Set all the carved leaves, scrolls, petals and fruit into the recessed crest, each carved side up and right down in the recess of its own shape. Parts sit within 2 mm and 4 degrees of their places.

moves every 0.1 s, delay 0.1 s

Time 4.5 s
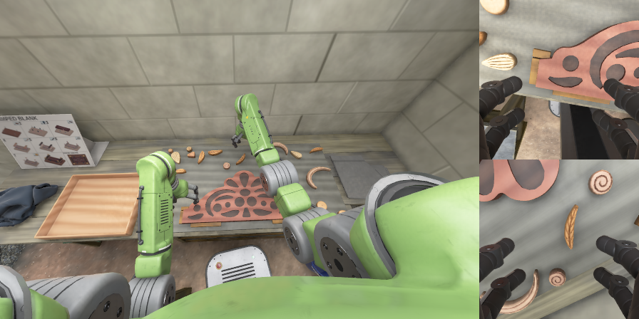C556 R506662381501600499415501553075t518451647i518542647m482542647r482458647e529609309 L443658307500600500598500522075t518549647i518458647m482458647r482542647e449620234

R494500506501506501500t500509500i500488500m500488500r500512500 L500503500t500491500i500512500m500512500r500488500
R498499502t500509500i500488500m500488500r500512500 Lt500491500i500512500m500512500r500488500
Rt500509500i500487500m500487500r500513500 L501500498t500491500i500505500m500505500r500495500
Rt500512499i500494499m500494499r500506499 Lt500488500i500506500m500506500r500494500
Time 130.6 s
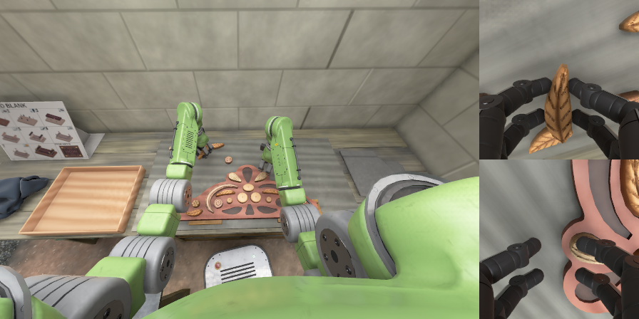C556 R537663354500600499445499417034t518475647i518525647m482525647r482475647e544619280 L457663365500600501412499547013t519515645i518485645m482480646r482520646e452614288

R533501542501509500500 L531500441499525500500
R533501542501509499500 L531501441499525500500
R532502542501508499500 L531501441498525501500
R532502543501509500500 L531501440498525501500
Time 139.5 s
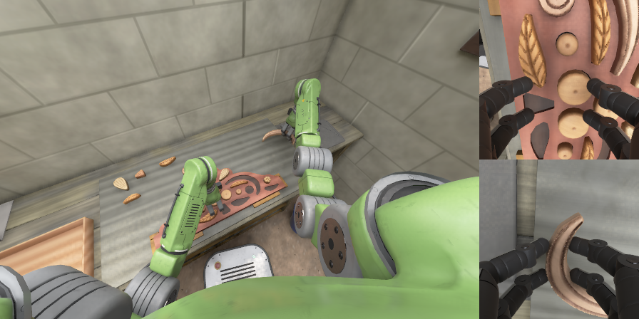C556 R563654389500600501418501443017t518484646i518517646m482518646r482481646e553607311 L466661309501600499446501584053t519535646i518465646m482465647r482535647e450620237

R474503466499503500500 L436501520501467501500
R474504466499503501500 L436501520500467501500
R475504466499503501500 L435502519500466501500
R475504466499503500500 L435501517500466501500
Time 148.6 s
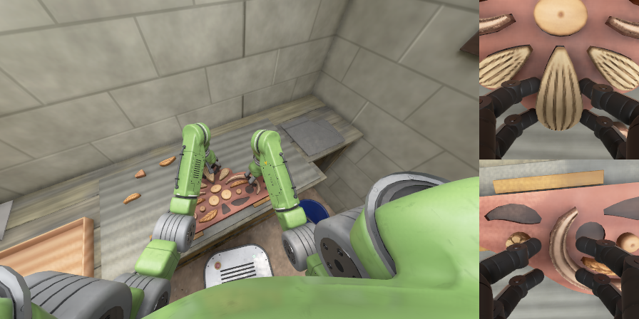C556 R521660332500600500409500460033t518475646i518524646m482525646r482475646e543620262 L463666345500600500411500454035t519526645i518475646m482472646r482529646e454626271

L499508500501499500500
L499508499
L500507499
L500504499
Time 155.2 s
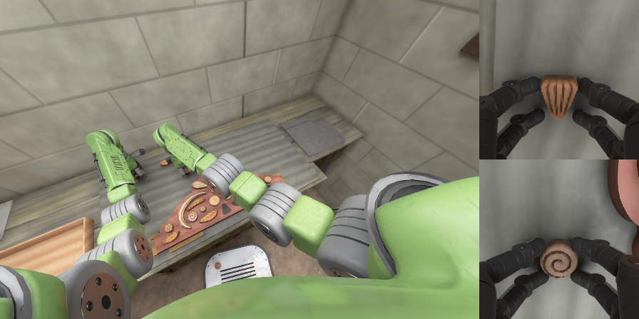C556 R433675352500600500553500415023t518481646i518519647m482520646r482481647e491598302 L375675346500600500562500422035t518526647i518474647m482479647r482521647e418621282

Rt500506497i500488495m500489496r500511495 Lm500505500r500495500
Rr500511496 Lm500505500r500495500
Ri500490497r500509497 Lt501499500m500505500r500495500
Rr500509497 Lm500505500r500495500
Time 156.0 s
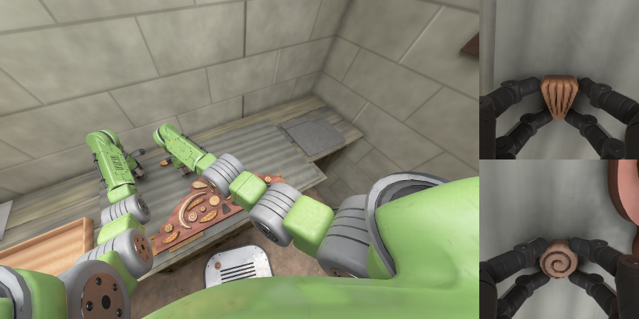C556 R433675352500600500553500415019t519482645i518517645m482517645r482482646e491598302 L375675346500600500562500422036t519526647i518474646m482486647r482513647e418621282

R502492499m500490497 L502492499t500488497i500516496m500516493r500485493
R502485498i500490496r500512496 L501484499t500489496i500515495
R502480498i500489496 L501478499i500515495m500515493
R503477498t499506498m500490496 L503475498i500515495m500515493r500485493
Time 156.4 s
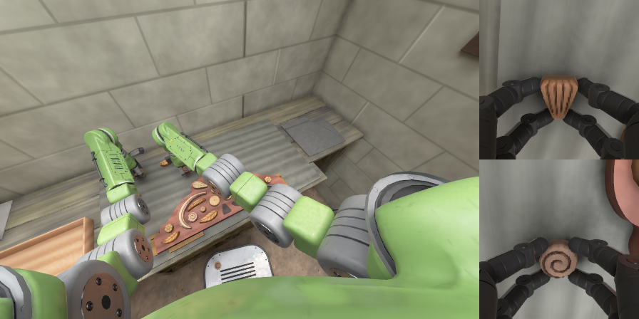C556 R433671352500600500553500415019t519482645i518517645m482517645r482482646e492597301 L376671346500600500562500422032t519524646i518475646m482488646r482512646e418620282

R510479500500503500500t499507498m500489496 L510479495500504500500
R519485502500506500500i500488496r500513495 L519484492500509500500t500489497i500516495m500516493
R531490503500510500500t500508497i500487495m500488495r500514494 L532489488499514500500
R541494504500513500500r500514495 L543493484499519500500
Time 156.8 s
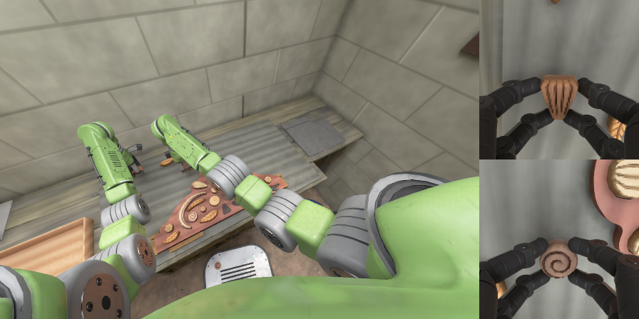C556 R439663353500600501548501412018t519482646i518517645m482517645r482483646e498600300 L381663344500600501555501416032t519524646i518476646m482488646r482512646e423621279

R550497506499516500500 L552497480500523500500
R556499507499518500500 L558499477500526500500
R558500507500519499500 L560500476499527500500
R558500507500519499500 L560500476499528499500
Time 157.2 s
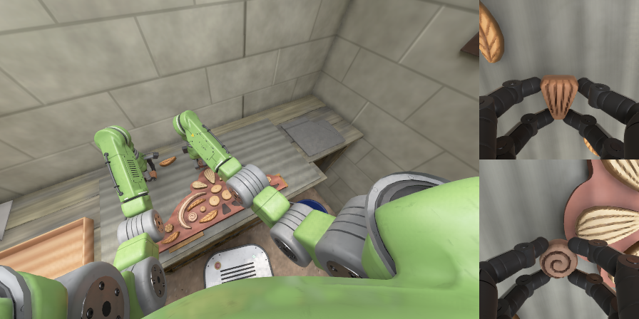C556 R460662356499600500524500403018t519483645i518516645m482516645r482483646e512608296 L404662335499600501522501402032t519524646i518476646m482488646r482512646e436627267

R558500508500519499500 L560500477499528499500
R557500508499519499500 L560501477499527500500
R557500508499520499500 L561501477499528500500
R558500508500519499500 L560500477499528499500
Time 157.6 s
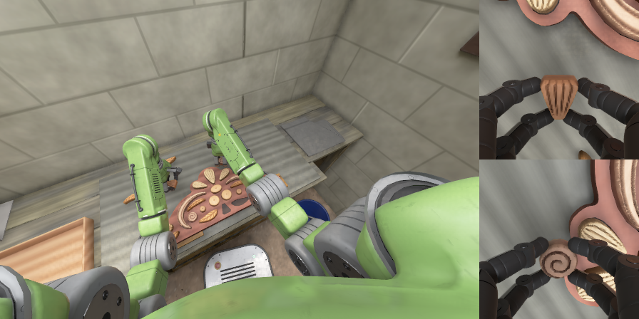C556 R485662360499600500495500400018t519483645i518516645m482516645r482483646e525612293 L429662325499600501480501402032t519524646i518476646m482488646r482512646e446628253

R558501507500519499500 L560501477499528499500
R557500507500519499500 L560502476499528499500
R556500508500519499500 L560502476499528499500
R555500507500519500500 L559503477499527499500
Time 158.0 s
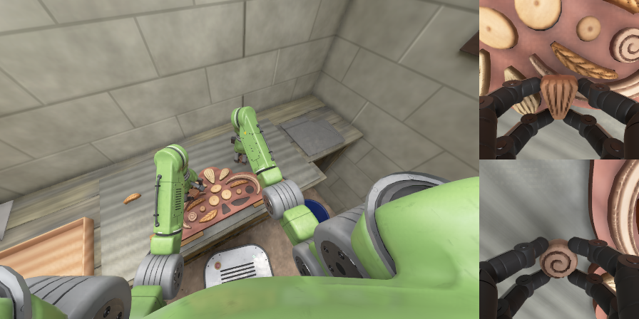C556 R510662363500600500466500406018t519483645i518516645m482516645r482483646e535614291 L455662316499600501442500419032t519524646i518476646m482488646r482512646e450628243

R551499506500517500500 L554504479499525500500
R544499506500515499500e514493501 L546504482500521499500
R534499505500512499500e511492501 L536504485500517499500
R525500502500508499500 L528503488499513499500
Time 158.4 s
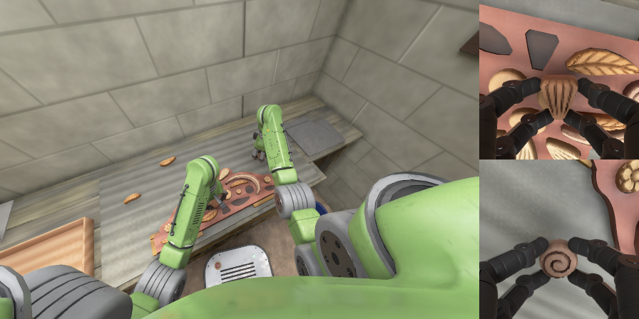C556 R531663367499600500444500417018t519483645i518516645m482516645r482483646e541614291 L477664307499600501417500444032t519524646i518476646m482488646r482512646e451629240

R516500501500505499500 L518502492499509499500
R509499501500504499500 L510501495500505499500
R504499500t499508497i501487495m501488495r501513495 L504501497
Ri501487495m501488495r501513495 Le498478495
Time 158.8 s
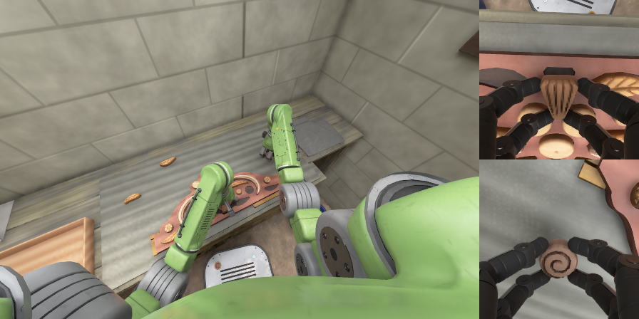C556 R538663367500600500438500422018t519483645i518516645m482516645r482483646e543614292 L484665305500600500411500453032t519524646i518476646m482488646r482512646e452630240

Ri501487495m501488496r501513495 L500499499
Ri501487495m501488496r501513495
Ri501487495m501488496r501513495
Ri501487495m501488495r501513495
R499499499i501487495m501488495r501513495 L499500499
R498499499i501487495m501488495r501513495 L498500499
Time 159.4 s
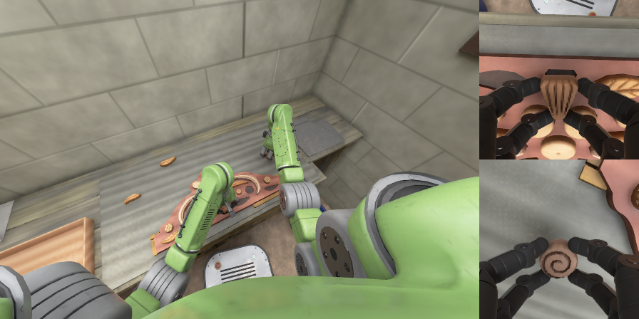C556 R538663367500600500438500422018t519483645i518516645m482516645r482483646e543614292 L484665304500600500412500453032t519524646i518476646m482488646r482512646e452630240

Ri502487495m502488495r502513495
Ri502487495m502488495r502513495
Ri502487495m502488495r502513495
Ri502487495m502488495r502513495
Ri502487495m502488495r502513495 L500502499500501500500
Ri502487495m502488495r502513495 L500505499
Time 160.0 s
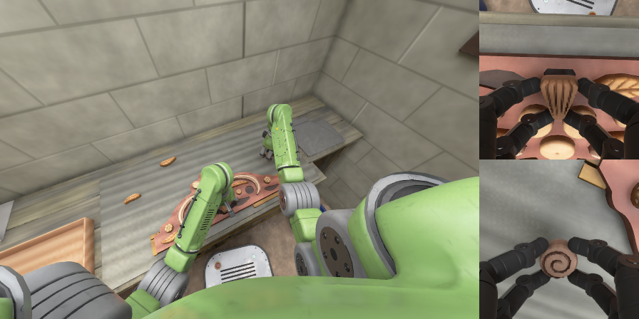C556 R537663367500600500438500422018t519483645i518516645m482516645r482483646e543614292 L484666305500600500411500454032t519524646i518476646m482488646r482512646e452630240

Ri502487495m502488496r502513496 L499507499
Ri502487495m502488496r502513496 L499508499e499503499
Ri502487495m502488496r502513496 L500508499e499501498
Ri502487495m502488495r502513495 L500508499500501500500e499501499
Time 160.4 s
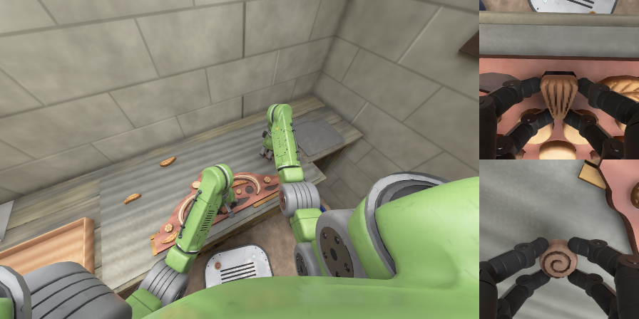C556 R537663367500600500438500422018t519483645i518516645m482516645r482483646e543614292 L484669305500600500411500454032t519524646i518476646m482488646r482512646e452632239

Ri502487495m502488495r502513495 L500506499e499501499
Ri502487495m502488495r502513495 L499504499e499500498
Rt499508497i502487495m502488495r502513495 Le499500498
Ri502487495m502488495r502513495 L500501499
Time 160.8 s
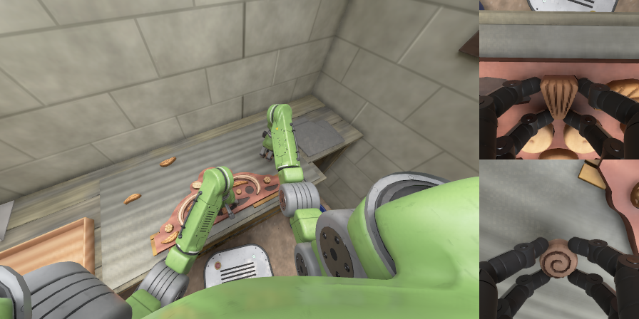C556 R537663367500600500438500422018t519483645i518516645m482516645r482483646e543614292 L484672305500600500411500455032t519524646i518476646m482488646r482512646e451632238

Ri502487495m502488495r502513495
Ri502487495m502488495r502513495
Ri502487495m502488495r502513495
Ri502487495m502488495r502513495 L500500499
Ri502487495m502488495r502513495
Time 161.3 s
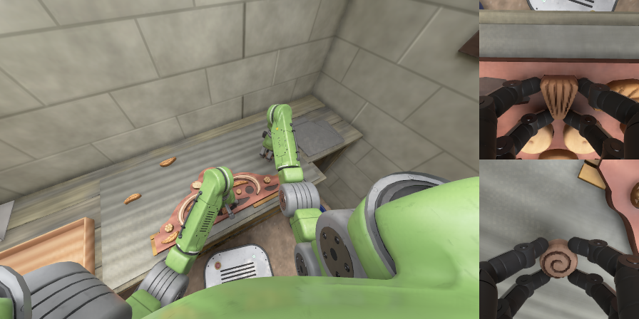C556 R537663368500600500438500422018t519483645i518516645m482516645r482483646e543614292 L484672305500600500411500455032t519524646i518476646m482488646r482512646e452632239

Ri502487495m502488495r502513495
Ri502487495m502488495r502513495
Ri502487495m502488496r502513495
Ri502487495m502488496r502513496
Ri502487495m502488496r502513496
Ri502487495m502488495r502513495
Ri502487495m502488495r502513495 Lt500491497i501512496m501512495r501489495
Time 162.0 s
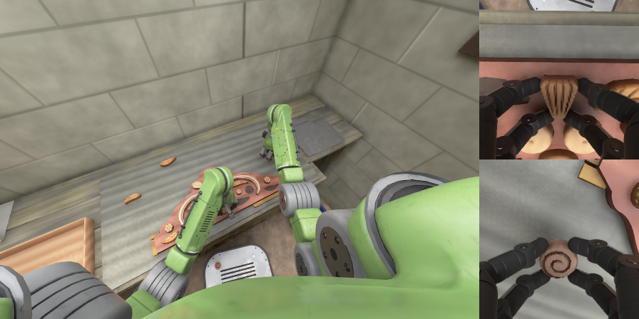C556 R537663368500600500438500422018t519483645i518516645m482516645r482483646e543614292 L484672305500600500411500455032t519524646i518476646m482488646r482512646e452632238

Ri502487495m502488495r502513495 Lt500497499i500504499m500504499r500496499
Ri502487495m502488495r502513495 L500501499t500501500i500499500m500499500r500501500
Ri502487495m502488495r502513495 Lt500501500i500499500r500501500
Ri502487495m502488495r502513495 Lt500502500i500498500m500498500r500502500
Ri502487495m502488495r502513495 Lt500503500i500498500m500497500r500502500
Ri502487495m502488495r502513495 Lt500506500i500494500m500492500r500508500
Ri502487495m502488496r502513495 Lt500509500i500491500m500482500r500517500
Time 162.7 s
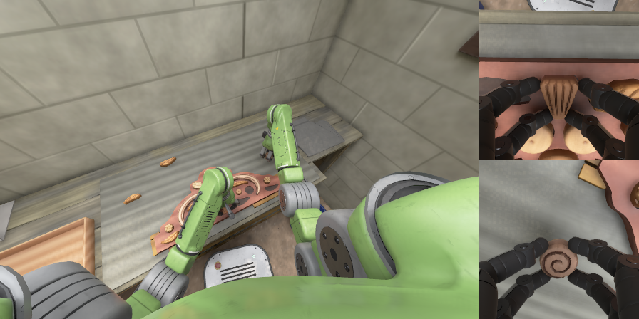C556 R537663368500600500438500422018t519483645i518516645m482516645r482483646e543614292 L484672305500600500411500455037t519526646i518473646m482486646r482514646e451632239

Ri502487495m502488496r502513495 Lt500509500i500490501m500480500r500520500
Ri502487495m502488495r503513495 Lt500507500i500491501m500482500r500518500
Ri502487495m502488495r503512495 Lt500500501i500493501m500487500r500513500
Ri502487495m502488495r503512495 Lt500496500m500496500
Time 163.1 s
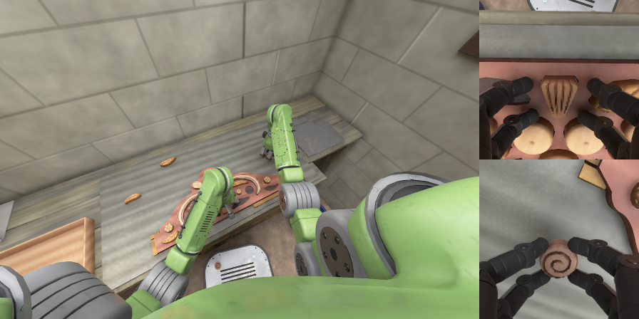C556 R537663368500600500438500422018t519483645i518516645m482516645r482483646e543614292 L484672305500600500411500455054t519536646i518466646m482466646r482533646e451632239

Rt499508497i503487495m503488495r503513495 Lt500494500m500504501
Ri503487495m503488496r503513496 Lt500496500i500503501m500504501r500498501
Ri503487495m503488496r503513496 Lt500497500i500504500m500505500r500496500
Ri503487495m503488496r503513496 Li500505500m500505500r500495501
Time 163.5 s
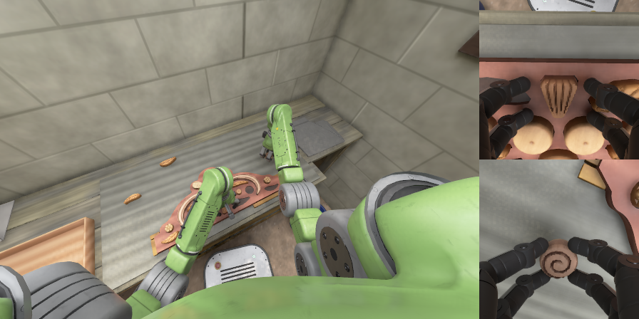C556 R537663368500600500438500422018t519483645i518516645m482516645r482483646e543614292 L484672305500600500411500455051t519531647i518464647m482465647r482537646e451632239

Ri503487495m503488495r503513495 Li500505500r500495500
Ri503487495m503488495r503513495 Li500505500r500495500
Ri503487495m503488495r503513495 Lr500495500
Ri503487495m503488495r503512495 L499497499t500499500i500502500m500501500r500499500
